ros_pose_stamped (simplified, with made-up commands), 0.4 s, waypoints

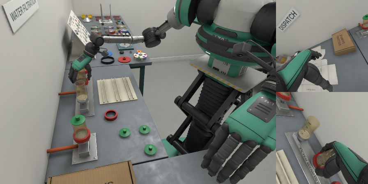R 508 -439 91, 3 -8 -100, 99 13 2, 53, tips 14 13 124, 21 81 125, 3 82 125, -12 76 122, -28 78 109. L 439 270 287, 1 0 -100, -100 0 -1, 96, tips 15 12 123, 21 -106 124, 4 -106 125, -13 -107 122, -28 -104 102. Camera 714 330 585, -48 -64 -60, -82 57 3
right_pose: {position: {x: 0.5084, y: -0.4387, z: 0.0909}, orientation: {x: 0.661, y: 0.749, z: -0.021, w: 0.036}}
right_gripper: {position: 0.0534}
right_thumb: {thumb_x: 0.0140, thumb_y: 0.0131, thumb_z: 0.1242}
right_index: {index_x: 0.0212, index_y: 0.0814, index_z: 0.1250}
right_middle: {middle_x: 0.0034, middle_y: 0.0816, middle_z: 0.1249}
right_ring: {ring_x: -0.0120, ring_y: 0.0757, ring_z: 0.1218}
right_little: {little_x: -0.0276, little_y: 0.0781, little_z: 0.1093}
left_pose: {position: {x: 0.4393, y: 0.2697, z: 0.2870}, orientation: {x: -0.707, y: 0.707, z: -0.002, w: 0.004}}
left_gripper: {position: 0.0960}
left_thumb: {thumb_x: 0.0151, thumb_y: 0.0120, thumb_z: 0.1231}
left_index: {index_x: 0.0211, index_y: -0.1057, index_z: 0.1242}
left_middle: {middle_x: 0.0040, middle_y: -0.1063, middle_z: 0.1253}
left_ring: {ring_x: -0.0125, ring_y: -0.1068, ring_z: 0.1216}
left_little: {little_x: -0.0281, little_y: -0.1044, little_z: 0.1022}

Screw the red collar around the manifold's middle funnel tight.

right_pose: {position: {x: 0.5116, y: -0.4396, z: 0.0895}, orientation: {x: 0.926, y: 0.375, z: -0.034, w: 0.025}}
right_gripper: {position: 0.0385}
right_thumb: {thumb_x: 0.0170, thumb_y: 0.0276, thumb_z: 0.1230}
right_index: {index_x: 0.0205, index_y: 0.0727, index_z: 0.1243}
right_middle: {middle_x: 0.0038, middle_y: 0.0769, middle_z: 0.1242}
right_ring: {ring_x: -0.0120, ring_y: 0.0755, ring_z: 0.1218}
right_little: {little_x: -0.0276, little_y: 0.0779, little_z: 0.1093}
left_pose: {position: {x: 0.4395, y: 0.2698, z: 0.2870}, orientation: {x: -0.707, y: 0.707, z: -0.002, w: 0.004}}
